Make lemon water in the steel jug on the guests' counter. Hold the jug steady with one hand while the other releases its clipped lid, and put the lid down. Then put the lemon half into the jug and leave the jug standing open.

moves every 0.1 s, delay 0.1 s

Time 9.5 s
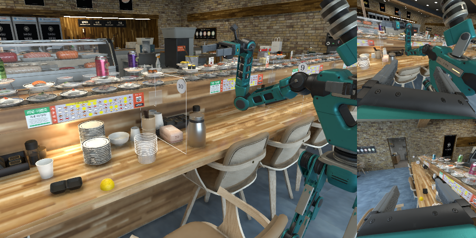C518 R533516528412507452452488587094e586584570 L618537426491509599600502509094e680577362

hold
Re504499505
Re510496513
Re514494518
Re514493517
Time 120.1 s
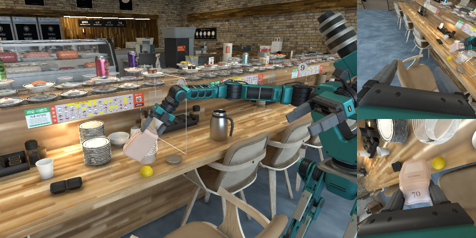C518 R465602498441579485575561527060e563564540 L581561411412547489487500599094e687515376

R513499502503498500500
R528500505506496500500
R540500507509496499500
R546501507510495498500
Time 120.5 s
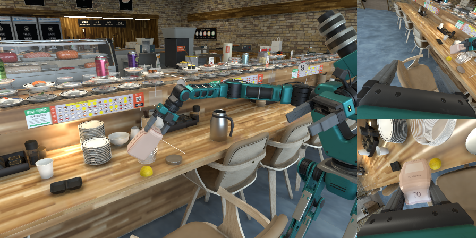C518 R471601499441579487573560531060e565563547 L581561411412547489487500599094e687515376

R548502507511494498500
R548502509511495498500
R548501510511495497500
R548501512511495497500
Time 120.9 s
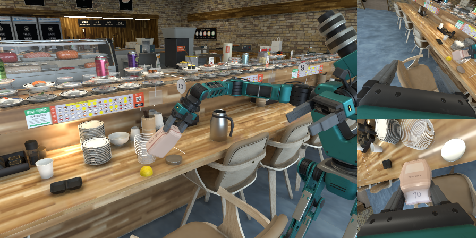C518 R492602502443582495572553546060e571563560 L581561411412547489487500599094e687515376

R547501515510495497500
R547501519510495496500
R547502523510495496500
R546502526509495496500
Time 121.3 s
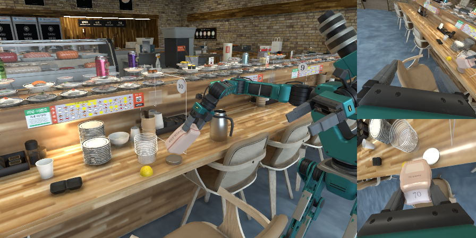C518 R513602508446584504570541559060e578564570 L581561411412547489487500599094e687515376

R545502529508496495500
R544502531508497495500
R543503533508497495500
R540504536509497496500
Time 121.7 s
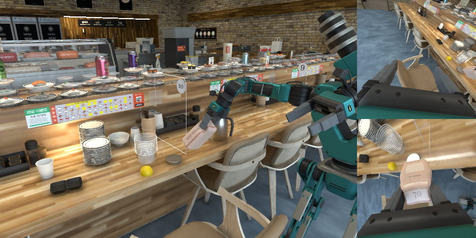C518 R533603520451586511567529568060e589565581 L581561411412547489487500599094e687515376

R531507541512499499500e532509521 Le500500500
R520510545515501502500e531510518
R505512543515503504500
R492514539515505507500
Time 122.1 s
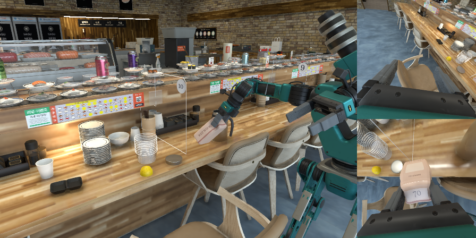C518 R546606538452584525567517573060e603569591 L581561411412547489487500599094e687515376

R483514535515506509500
R478513532514506510500
R475513531514506510500
R473515531514506510500
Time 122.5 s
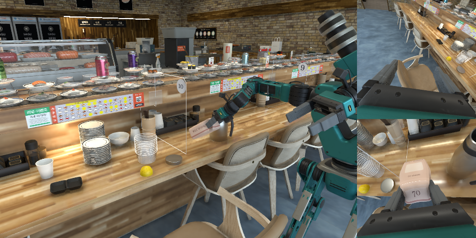C518 R540612554446570547571509570060e606567592 L581561411412547489487500599094e687515376

R472516532513506510500
R471517532512505510500
R472518530511504508500
R472518529510504506500
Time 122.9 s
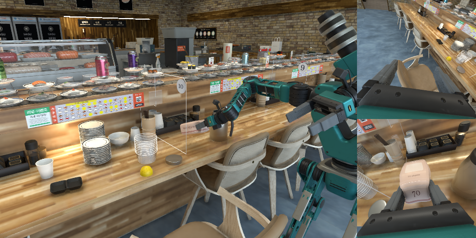C518 R528619568442550564576506565060e600566589 L581561411412547489487500599094e687515376

R472518528509503505500
R473519527508502505500
R473519527507502504500
R473518526507502504500
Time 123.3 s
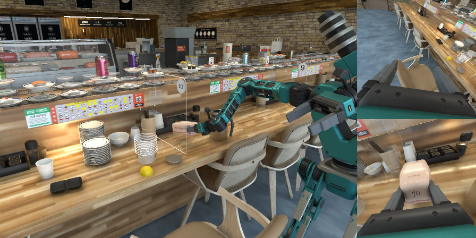C518 R516628581442535573579503562060e593568584 L581561411412547489487500599094e687515376

R475518524506501503500
R477518521505501503500e481508482
R483516516503501502500e484507483
R488512510501501501500
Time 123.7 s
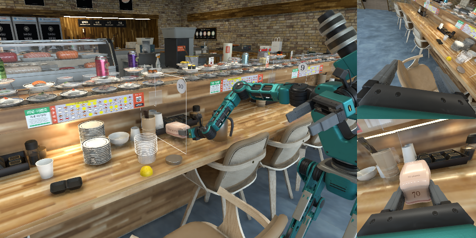C518 R505636593442525578580500560060e584572577 L581560411412547489487500599094e687515376

R492512507501501500500
R492511505
R493511505
R495511505500500500534
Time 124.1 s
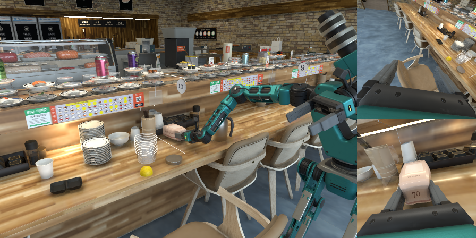C518 R501641596442522579581500559060e580575571 L581561411412547489487500599094e687515376

R497507503
hold
hold
hold
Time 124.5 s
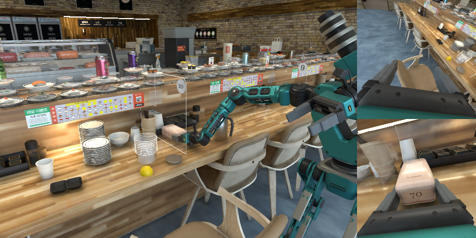C518 R499644598442522579581500559088e578577569 L581561411412547489487500599094e687515376

hold
R501499499
R505498494
R508496488
